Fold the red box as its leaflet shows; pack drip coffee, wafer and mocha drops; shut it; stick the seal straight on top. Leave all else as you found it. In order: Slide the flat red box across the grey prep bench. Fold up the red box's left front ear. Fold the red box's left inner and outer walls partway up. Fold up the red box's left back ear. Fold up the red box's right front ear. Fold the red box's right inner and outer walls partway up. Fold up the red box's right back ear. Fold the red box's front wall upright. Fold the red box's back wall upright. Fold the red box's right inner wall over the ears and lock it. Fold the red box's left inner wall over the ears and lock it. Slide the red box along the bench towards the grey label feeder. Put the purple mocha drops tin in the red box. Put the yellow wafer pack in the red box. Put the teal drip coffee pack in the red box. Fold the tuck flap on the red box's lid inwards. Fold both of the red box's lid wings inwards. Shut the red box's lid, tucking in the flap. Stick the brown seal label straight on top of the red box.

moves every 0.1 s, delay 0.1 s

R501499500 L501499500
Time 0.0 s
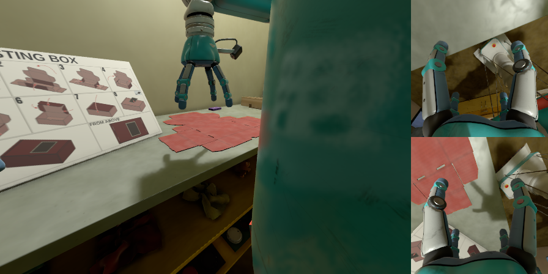C522 R497509336500600500451500413126t500427623i572500623m500572623r428500623e567460356 L441517260501600501548499588126t500573623i573500623m500427623r427500623e404478199 E439522

E509500
E532501
E564502
E597504
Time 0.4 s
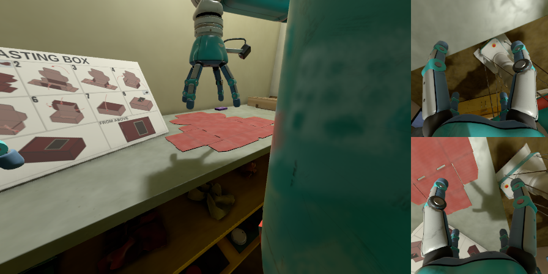C522 R509509336500600500442500419126t500427623i572500623m500572623r428500623e581459348 L446517267501600500557499582126t500573623i573500623m500427623r427500623e402478210 E445522

E622505
E636505
E636505
E623504
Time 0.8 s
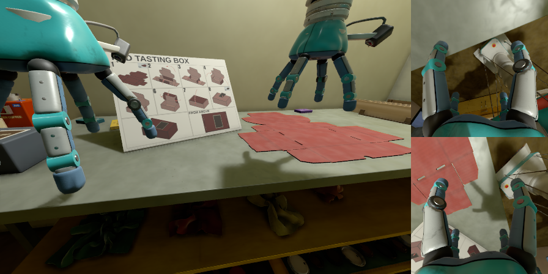C523 R566509315500600500408500461126t500427623i572500623m500572623r428500623e633459288 L475516290501600500592499540126t500573623i573500623m500427623r427500623e409477264 E477523

E597503
E562502
hold
hold
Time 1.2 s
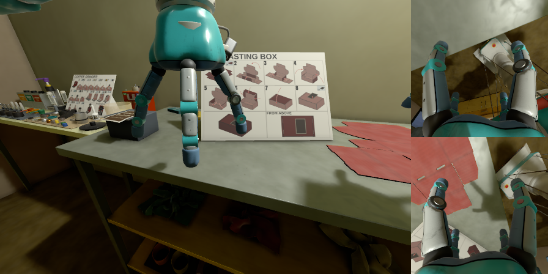C524 R592508289500600500400500494126t500427623i572500623m500572623r428500623e646459241 L498516295501600500600499507126t500573623i573500623m500427623r427500623e427477293 E496524

hold
hold
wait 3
R499495499e500498500 L499495499e499494500
R499488499e500492500 L499488499e498483499
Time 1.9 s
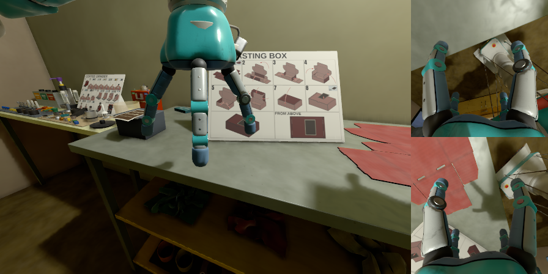C524 R592508288500600500400500495126t500427623i572500623m500572623r428500623e646458239 L499516295501600500600499506126t500573623i573500623m500427623r427500623e427476294 E497524

R500481499e500485500 L500480499e498474498
R500475499e500481500 L500474500e499469498
R500477499e500483500 L500477500e499473498
R500481500e501486500 L500482500e499479498
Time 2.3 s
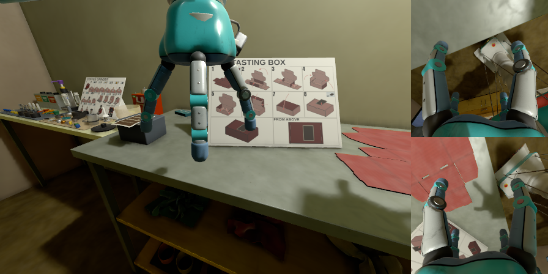C524 R592506288500600500400500495126t500427623i572500623m500572623r428500623e646458239 L499514295501600500600499506126t500573623i573500623m500427623r427500623e427471293 E497524

R500482500e501486500 L500482499e499480498
R500481499e501485500 L500481499e499479498
R500480499e501484500 L500480499e499478498
R500479499e500482500 L500479499e499476498
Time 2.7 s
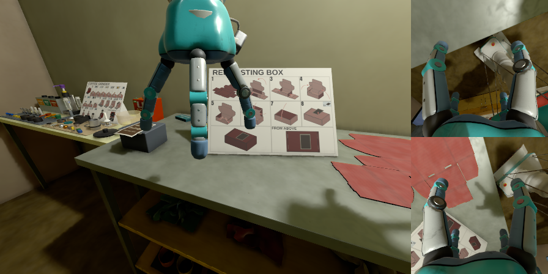C524 R592507288500600500400500495126t500427623i572500623m500572623r428500623e646459240 L499514295501600500600499506126t500573623i573500623m500427623r427500623e427469293 E497524

R500481499e500483500 L500481499e499478499
R500483499e500485500 L500483499e500480499
R500484500e500486501 L500484500e500482498
R500488500e501486500 L500488500e499483499
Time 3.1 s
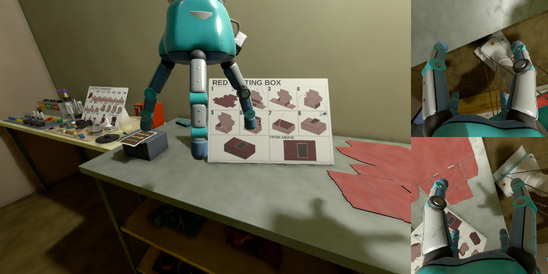C524 R592507288500600500400500495126t500427623i572500623m500572623r428500623e646460240 L499514295501600500600499506126t500573623i573500623m500427623r427500623e426468292 E497524

Re501492500 Le499490500
hold
hold
hold
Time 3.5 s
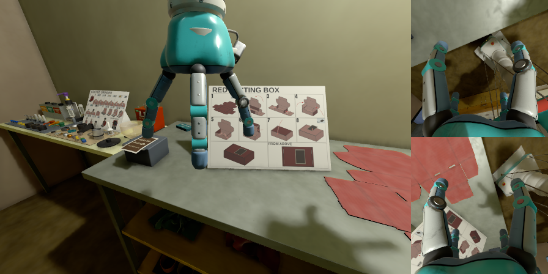C524 R592509288500600500400500495126t500427623i572500623m500572623r428500623e646462240 L499517295501600500600499506126t500573623i573500623m500427623r427500623e426470292 E497524

R500498499
B500500501
B499500506
B497500515
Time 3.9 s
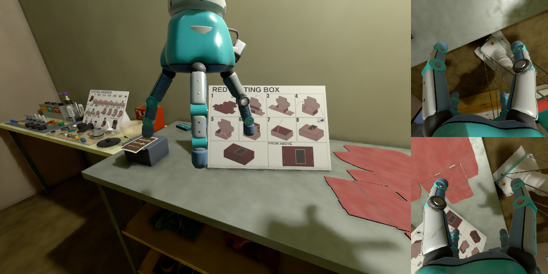C524 R592509288500600500400500495126t500427623i572500623m500572623r428500623e646462240 L499517295501600500600499506126t500573623i573500623m500427623r427500623e426469292 E497524

B495500526
B493501535
L499499499 B491502542
R499499501 L499499500 B489503550
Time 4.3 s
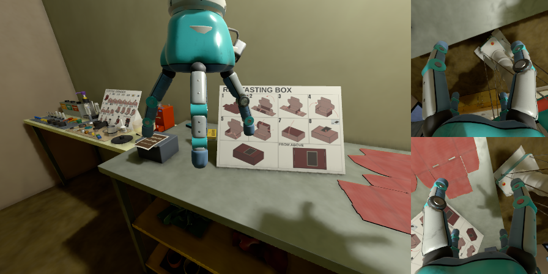C524 R592509288500600500400500495126t500427623i572500623m500572623r428500623e646462240 L499517295501600500600499506126t500573623i573500623m500427623r427500623e426470292 E497524

B488504560
B487505569
B485506577
L499499500 B484507586
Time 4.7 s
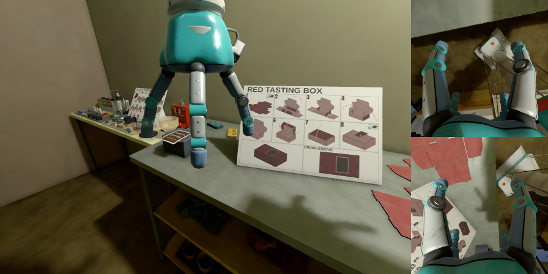C524 R592509288500600500400500495126t500427623i572500623m500572623r428500623e646463240 L499517295501600500600499506126t500573623i573500623m500427623r427500623e426470292 E497524

R500498500 B484508596
L499499500500499500500 B484510603
R499499501 B484511608
B484512610
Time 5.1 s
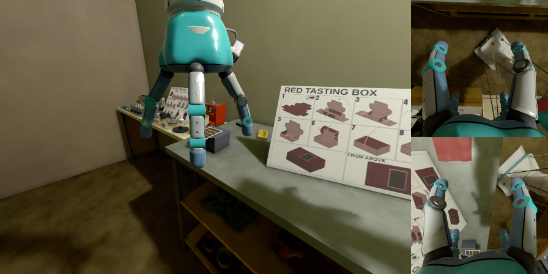C524 R592509288500600500400500495126t500427623i572500623m500572623r428500623e646463241 L498517295501600500600499507126t500573623i573500623m500427623r427500623e426470292 E497524

R500499500500499500500 B483515609
L499499500 B483516609
B483519607
B483521604
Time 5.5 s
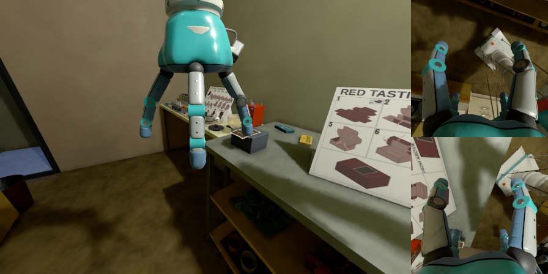C524 R592509289500600500400500494126t500427623i572500623m500572623r428500623e646463241 L498517295501600500600499507126t500573623i573500623m500427623r427500623e426470292 E497524

B484523600
B485525595
B486527588
B486528581
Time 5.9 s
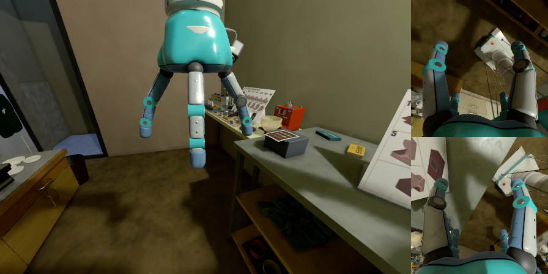C524 R592509289500600500400500494126t500427623i572500623m500572623r428500623e646463241 L498517295501600500600499507126t500573623i573500623m500427623r427500623e426470292 E497524

R500499499 B487530572
B489532563
B491534553
R500499501500501500500 B492535537
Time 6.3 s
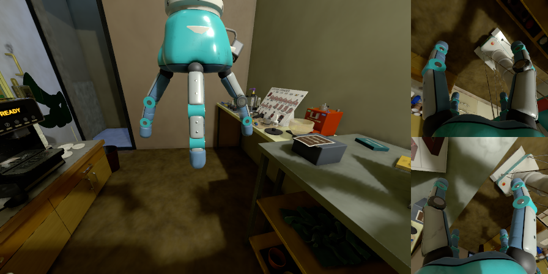C524 R592509288500600500400500494126t500427623i572500623m500572623r428500623e646463241 L498517295501600500600499507126t500573623i573500623m500427623r427500623e426470292 E497524

R501499499 L501499500500501500500 B493536521
B493537511
L501498498 B489538503
B481538498
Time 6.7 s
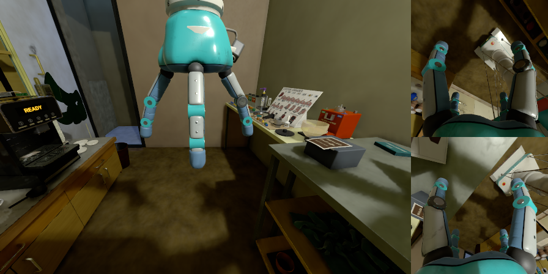C524 R592509288500600500400500495126t500427623i572500623m500572623r428500623e647462239 L498517295501600499600499506126t500573623i573500623m500427623r427500623e426469291 E497524

B473536506
B466534508
B459533505
R501499498 B452532502
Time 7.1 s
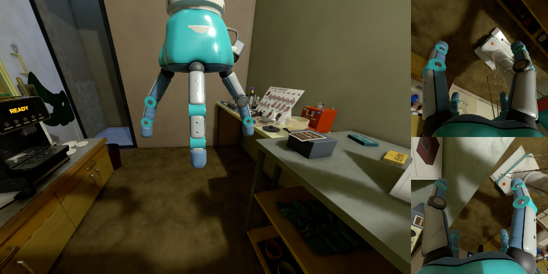C524 R592509288500600500400500495126t500427623i572500623m500572623r428500623e646462239 L498517295501600500600499506126t500573623i573500623m500427623r427500623e426469291 E497524

L501498497 B446531499
B440529496
B435527494
B431525492
